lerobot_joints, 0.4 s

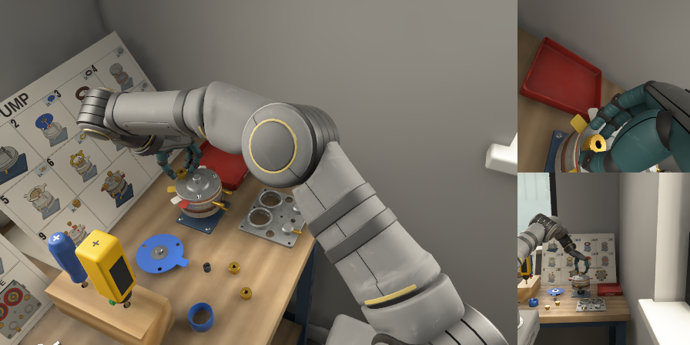R joints 35 57 40 59 -66 92 120, 536 -236 107, 0 1 -100, -44 -90 -1, 22, tips 13 22 104, 20 56 105, 5 56 105. Torso joints 572. Base. Camera 143 204 638, 33 -64 -69, -90 -43 -3
{"j1.pos": 35.0, "j2.pos": 57.0, "j3.pos": 39.7, "j4.pos": 59.0, "j5.pos": -66.3, "j6.pos": 91.6, "j7.pos": 119.9, "grip.pos": 27, "thumb_x.pos": 12.6, "thumb_y.pos": 21.9, "thumb_z.pos": 104.2, "index_x.pos": 20.5, "index_y.pos": 56.0, "index_z.pos": 104.8, "middle_x.pos": 5.5, "middle_y.pos": 56.5, "middle_z.pos": 105.1, "t1.pos": 572.1, "forward.pos": 0.0, "left.pos": 0.0, "turn_left.pos": 0.0}

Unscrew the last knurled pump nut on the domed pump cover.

{"j1.pos": 33.2, "j2.pos": 58.8, "j3.pos": 38.8, "j4.pos": 55.4, "j5.pos": -65.5, "j6.pos": 94.5, "j7.pos": 121.5, "grip.pos": 27, "thumb_x.pos": 12.8, "thumb_y.pos": 22.1, "thumb_z.pos": 104.1, "index_x.pos": 20.5, "index_y.pos": 56.0, "index_z.pos": 104.7, "middle_x.pos": 5.5, "middle_y.pos": 56.5, "middle_z.pos": 105.1, "t1.pos": 572.1, "forward.pos": 0.0, "left.pos": 0.0, "turn_left.pos": 0.0}
